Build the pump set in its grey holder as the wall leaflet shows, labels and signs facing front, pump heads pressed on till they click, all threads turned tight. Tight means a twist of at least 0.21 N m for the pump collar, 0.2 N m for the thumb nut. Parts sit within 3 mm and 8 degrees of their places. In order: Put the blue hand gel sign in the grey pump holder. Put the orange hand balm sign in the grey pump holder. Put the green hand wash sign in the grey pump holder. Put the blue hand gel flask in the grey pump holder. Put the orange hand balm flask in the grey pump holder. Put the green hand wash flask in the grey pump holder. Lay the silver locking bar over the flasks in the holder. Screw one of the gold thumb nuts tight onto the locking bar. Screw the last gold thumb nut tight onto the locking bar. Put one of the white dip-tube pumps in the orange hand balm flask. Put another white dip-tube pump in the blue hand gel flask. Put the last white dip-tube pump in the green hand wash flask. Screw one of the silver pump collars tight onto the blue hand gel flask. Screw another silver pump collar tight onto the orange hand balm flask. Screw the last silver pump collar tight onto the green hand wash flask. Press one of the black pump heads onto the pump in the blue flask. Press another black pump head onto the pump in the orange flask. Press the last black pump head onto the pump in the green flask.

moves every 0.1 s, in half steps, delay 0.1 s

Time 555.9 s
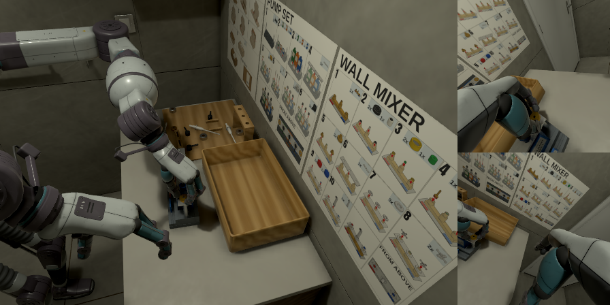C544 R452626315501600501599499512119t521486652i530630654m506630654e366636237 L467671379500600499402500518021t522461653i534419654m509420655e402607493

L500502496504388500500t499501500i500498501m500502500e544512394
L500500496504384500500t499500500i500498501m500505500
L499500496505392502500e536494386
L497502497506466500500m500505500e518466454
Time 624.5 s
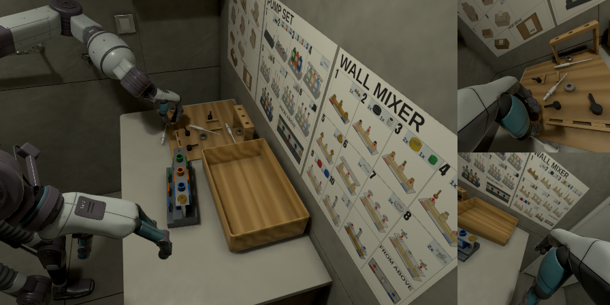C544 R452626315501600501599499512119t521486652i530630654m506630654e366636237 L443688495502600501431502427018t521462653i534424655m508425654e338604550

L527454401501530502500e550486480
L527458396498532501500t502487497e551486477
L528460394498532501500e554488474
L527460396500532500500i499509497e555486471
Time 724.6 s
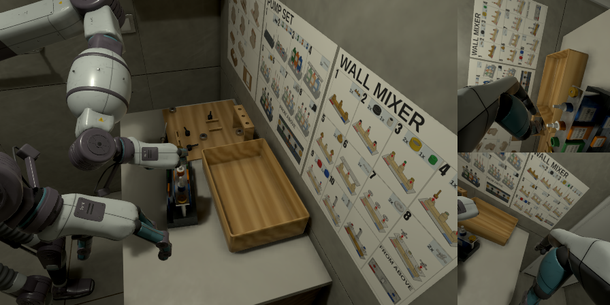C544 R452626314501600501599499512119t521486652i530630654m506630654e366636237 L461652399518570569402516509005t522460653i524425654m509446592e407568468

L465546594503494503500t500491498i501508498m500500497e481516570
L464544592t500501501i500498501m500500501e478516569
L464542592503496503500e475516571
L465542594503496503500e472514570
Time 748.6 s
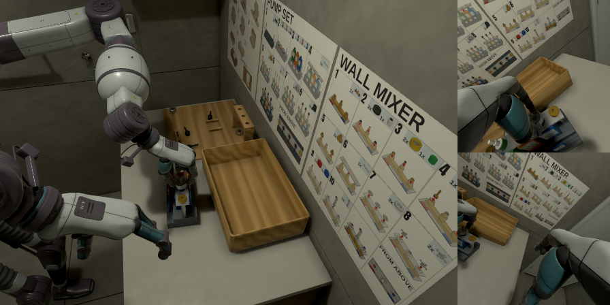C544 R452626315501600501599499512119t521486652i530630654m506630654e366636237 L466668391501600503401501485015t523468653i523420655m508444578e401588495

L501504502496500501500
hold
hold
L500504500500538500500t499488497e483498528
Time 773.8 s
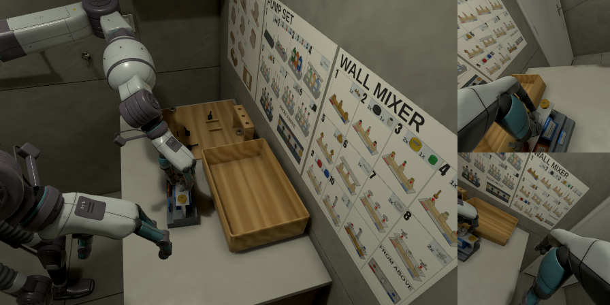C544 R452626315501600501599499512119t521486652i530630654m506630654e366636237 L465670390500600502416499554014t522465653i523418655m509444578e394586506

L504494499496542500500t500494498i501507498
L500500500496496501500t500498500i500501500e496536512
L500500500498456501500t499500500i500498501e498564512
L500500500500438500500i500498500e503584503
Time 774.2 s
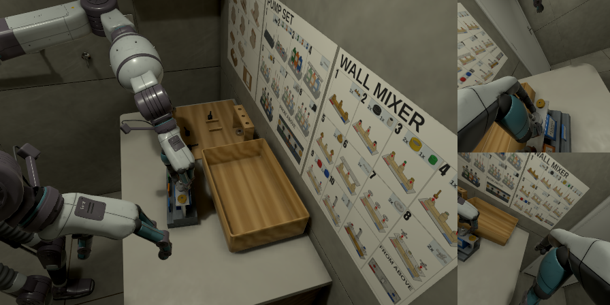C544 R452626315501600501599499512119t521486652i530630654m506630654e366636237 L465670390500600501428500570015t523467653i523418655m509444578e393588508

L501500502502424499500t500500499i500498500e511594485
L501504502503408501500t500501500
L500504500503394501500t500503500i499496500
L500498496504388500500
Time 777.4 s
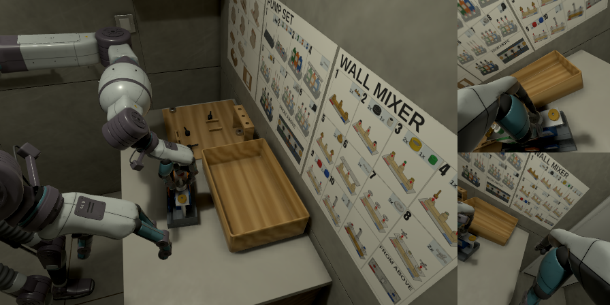C544 R452626315501600501599499512119t521486652i530630654m506630654e366636237 L465670390500600497419498442015t521467653i523416655m508446591e406610483

L499494496507416501500t501496499i501506499m500500499e537398405
L499496498506496500500t502491498i502510498m501500496e511410474
L501496502504568499500t502490498i502513497e485434543
L498498505500604500500t502489498i502514497m500500496
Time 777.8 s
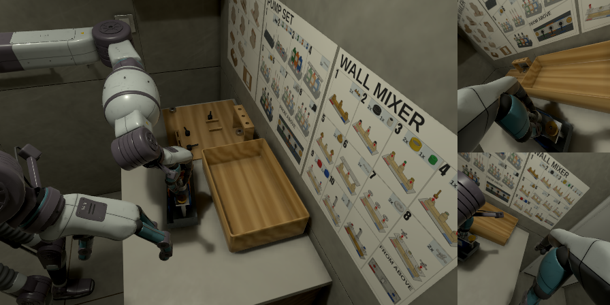C544 R453626314501600501599499512119t521486652i530630654m506630654e366636237 L465670390500600500441500419013t521465653i523416655m509446590e409593476

L500496504497612499500m500500496
L501498502496614500500t500489497m500500496
L502496499496614500500m500500496e448500607
L502496499496606500500m500500496
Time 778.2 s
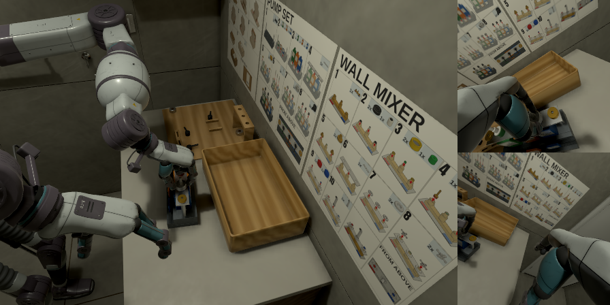C544 R452626315501600501599499512119t521486652i530630654m506630654e366636237 L465670390499600502401500485013t522465653i523417655m509446585e400591496

L500494500495598498500e456496574
L500494500493586499500m500500496
L502494499494574500500
L504496499494564500500e485494521
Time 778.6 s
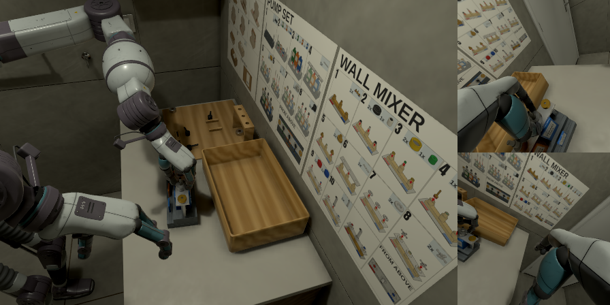C544 R452626315501600501599499512119t521486652i530630654m506630654e366636237 L465671390500600502413499550013t522465653i523417655m509445580e394590507

L504494499496556500500t500491498i501510497m500499499
L501494497496516501500t500496499i500504499m500499500e494524511
L499496498497468503500t500499500i500499500m500500501e499560507
L500498500499438503500t500499500e501582502
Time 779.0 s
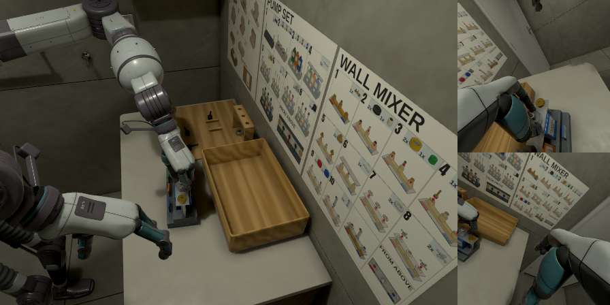C544 R452626315501600501599499512119t521486652i530630654m506630654e366636237 L465670390500600501428499569015t521466653i523418655m509445579e392594509

L501500502500424500500t501500500i500499500e507588486
L500500500502412499500t501500500i500499500
L500502500502400499500t501502500i500497500
L501500497504390499500t500504500i499496500
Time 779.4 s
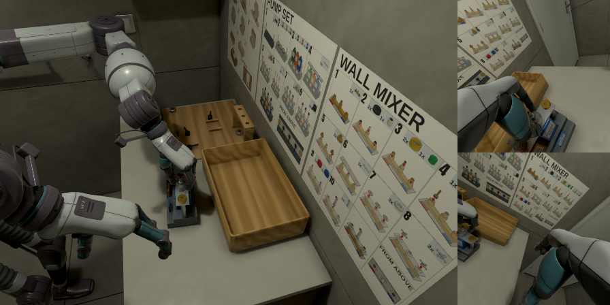C544 R452626315501600501599499512119t521486652i530630654m506630654e366636237 L465670390499600499402499520016t522467653i523415655m509445580e396607503

L501502497504384500500t500497500i500504500m500500513e554520398
L499502496505382502500t499494500i500507500
L499500498507382501500t500494500e552494382
L499500496507382501500t500498499e549446381
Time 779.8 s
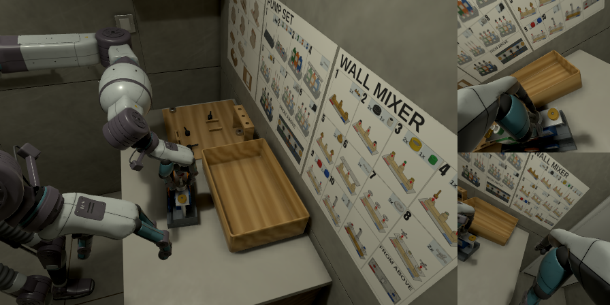C544 R452626315501600501599499512119t521486652i530630654m506630654e366636237 L465670390499600498418498444015t521466654i523416656m509446592e406610483

L499498498507396501500t501494498i501508498m500500499e539420394
L497498499505436502500t502490497i502512496m500501496
Lt502488497i502514496e508480473
Lm500500496
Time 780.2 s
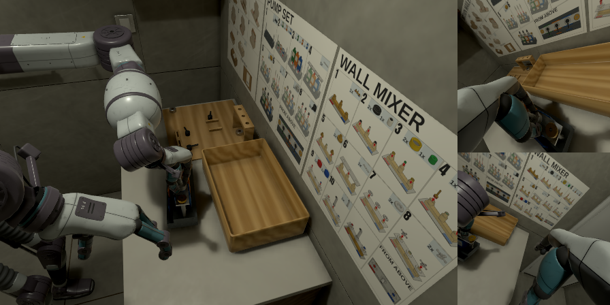C544 R452626314501600501599499512119t521486652i530630654m506630654e366636237 L465670390500600499462499407013t521465653i523417655m509446590e411600470

Lm500500496
L498498501502512499500m500500496
L498498501500554500500m500500496
L498498501499592498500e476464579
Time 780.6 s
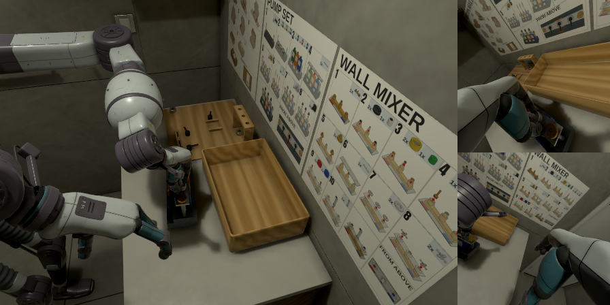C544 R452626315501600501599499512119t521486652i530630654m506630654e366636237 L465670390500600500456500410013t522465653i523417655m509446586e410598473

L497498503497612499500m500500496e464460599
L497498503497616499500e457468608
L499498503496616500500m500500496e450482611
L501498502496614500500
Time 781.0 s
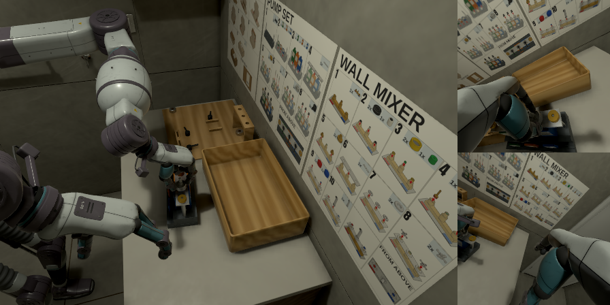C544 R452626315501600501599499512119t521486652i530630654m506630654e366637237 L464670390500600502405500468013t523465653i523417655m509446581e402592492

L500496500493606499500m500499498e448494590
L500498500493600499500e457482569
L502496499494586500500e469474545
L502496499494572500500
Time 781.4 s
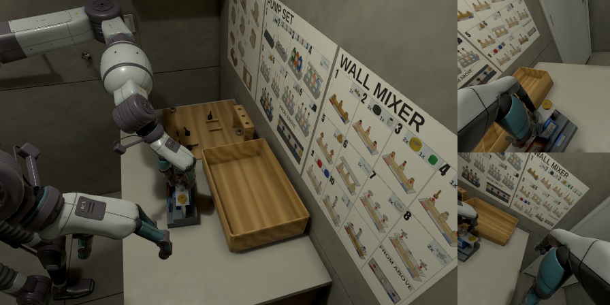C544 R452626315501600501599499512119t521486652i530630654m506630654e366636237 L465671390500600502408499540013t522465653i523417655m509445579e394588505

L502494499494564500500e486490519
L502496499496550500500t500492498i501509498
L502496499498506501500t500498500i500502500e497528510
L499498498499462503500t500501500i500499500e499562509
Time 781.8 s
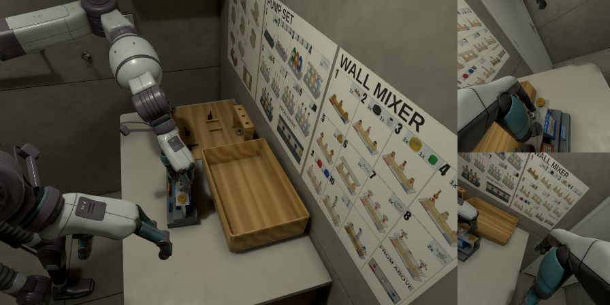C544 R452626315501600501599499512119t521486652i530630654m506630654e366636237 L465671390501600501431500572014t522465653i523418655m509445579e393589508

L498500501498438501500i500499500e501584504
L498500501500424500500i500499500e508584488
L499504503502410499500t500501500i500499500
L500502500504400500500t500503500i499497500
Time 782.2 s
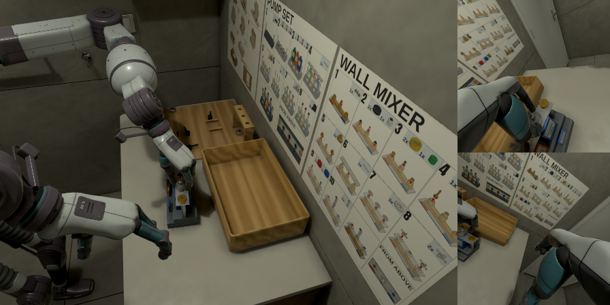C544 R452626315501600501599499512119t521486652i530630654m506630654e366637237 L464670390499600499406499535016t522466653i523415655m509445579e394604506

L501500497504390500500
L501502497504384500500t499497500i500503499m499501514e552518399
L499502498506382500500i500503499
L499500498506382500500t499495500i500502500e552486382
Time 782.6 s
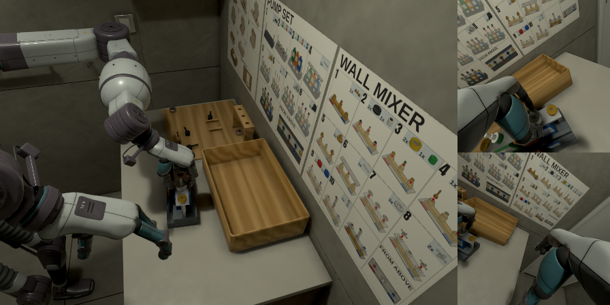C544 R452626315501600501599499512119t521486652i530630654m506630654e366636237 L464670390499600498409498460016t522467653i522414655m509447586e404608488

L497504497507384501500t501500500i500501500e548440379
L501494497506416500500t501497499i501506499m500499500e535398404
L502492499506494498500t501493498i501511498m501500496e508406473
L501496504502566499500t501490497i502513497e485436543
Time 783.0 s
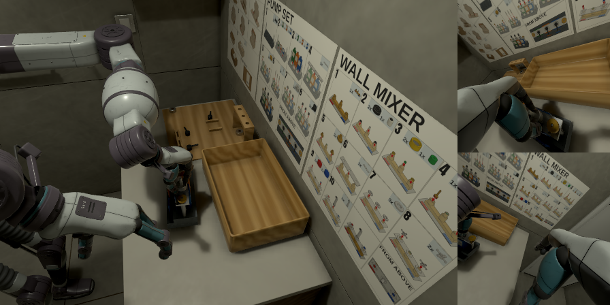C544 R453626314501600501599499512119t521486652i530630654m506630654e366636237 L465670390500600499452499412014t522465653i523415655m508446592e410594473

L498498505500604500500t501491498m500500496
L500496504497606499500t501491498m500500496
L501496502497582499500t500490498m500500496
L501496497497556499500t499492498i501510498m500500496
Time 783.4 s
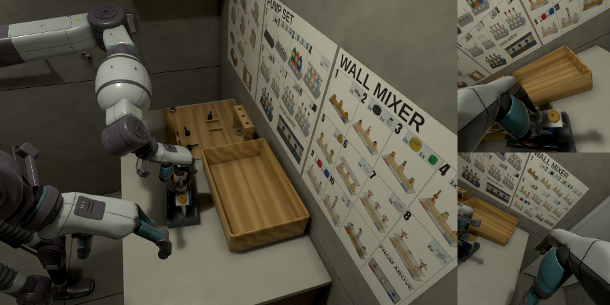C544 R452626315501600501599499512119t521486652i530630654m506630654e366636237 L464671391499600501411500455012t523464653i523416655m509446587e405589486

L501498493497542499500m500500496
L500498496497538499500t499491498i502511498m500500496
L500498500497538499500t499491498m500500496
L498500501500494500500i502512497m500499497e503500492
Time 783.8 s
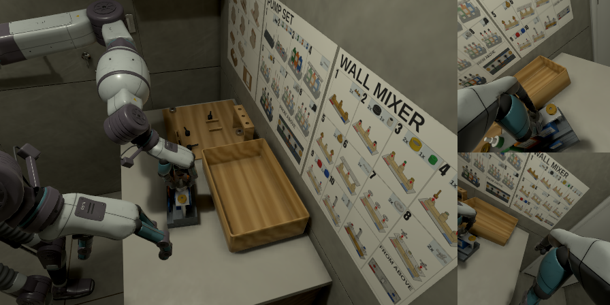C544 R452626314501600501599499512119t521486652i530630654m506630654e366636237 L465670390500600502400500491013t523464653i523416655m509446581e400590497

hold
hold
L501500497
hold
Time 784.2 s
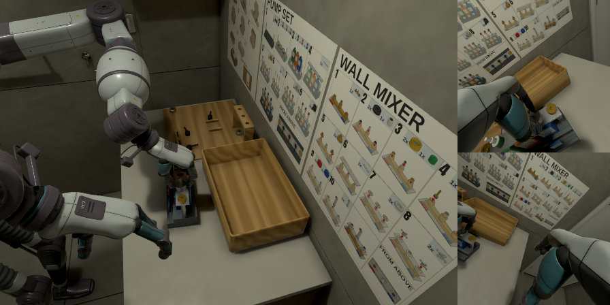C544 R452626314501600501599499512119t521486652i530630654m506630654e366636237 L465670390500600502401500485013t522464653i523417655m509445579e401590494

L499500503
hold
hold
hold
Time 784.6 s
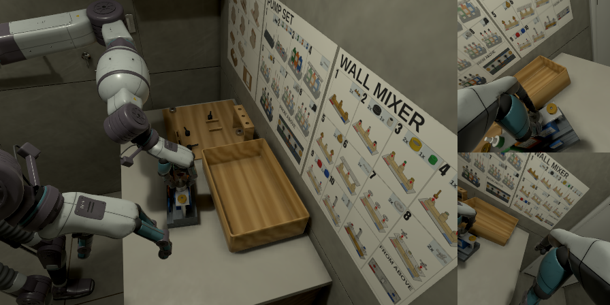C544 R452626315501600501599499512119t521486652i530630654m506630654e366636237 L464670391500600501401500485013t522464653i523417654m509445579e401590494

hold
hold
Lt500492498i501508498
Lt500497499i500503499
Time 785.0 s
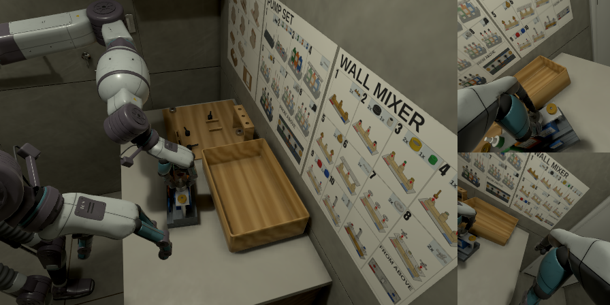C544 R452626315501600501599499512119t521486652i530630654m506630654e366636237 L464670391500600502401500485014t522465653i523416654m509445579e401590494

Lt500501500i500499500
hold
Lt500501500
Lt500501500i500499500
Lt500503500i500497500
Lt500503500
hold
Lt500503500m500501506
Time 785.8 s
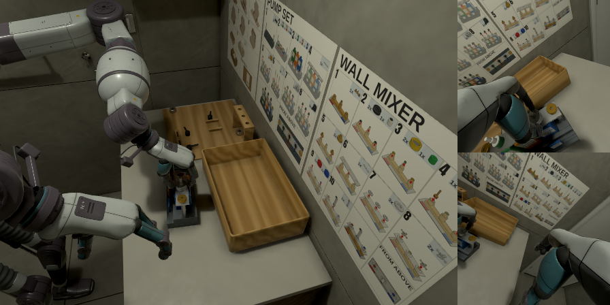C544 R452626315501600501599499512119t521486652i530630654m506630654e366636237 L464670391500600502401500485020t522468653i523412655m509445579e401590494

Li500501500m500502509
Lm500502509
Lm500500507
Lm500499505
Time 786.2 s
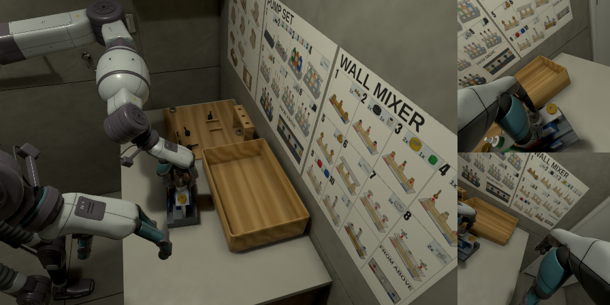C544 R452626315501600501599499512119t521486652i530630654m506630654e366636237 L464670391500600502401500485020t522471653i523413655m509447589e401590494

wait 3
Lm500500501
hold
hold
L501500502498476501500
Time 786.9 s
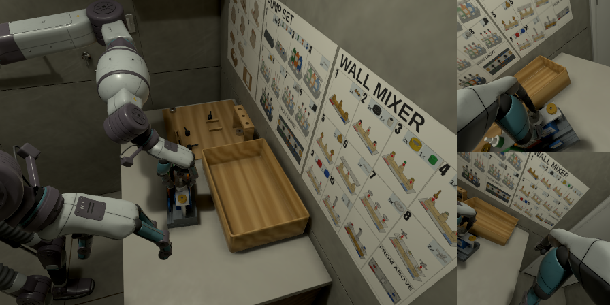C544 R452626315501600501599499512119t521486652i530630654m506630654e366636237 L464670391500600502401500485021t522471653i523413655m509446593e401590494

L501502502497450499500
L500502500498438501500e525510449
L502502499500440500500
L502500499502462499500
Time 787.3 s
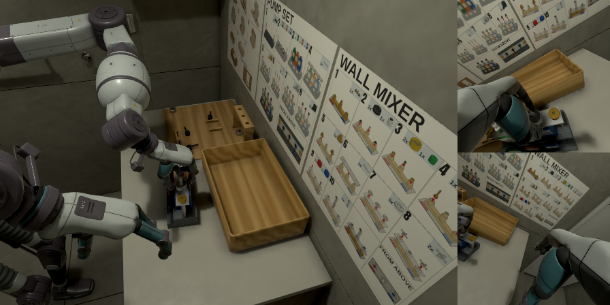C544 R452626315501600501599499512119t521486652i530630654m506630654e366636237 L465670391500600499411499454021t522471653i523413655m509446593e404592489

L500502500503484501500
hold
Lt500499500i500501500
Lt500496500i500504500
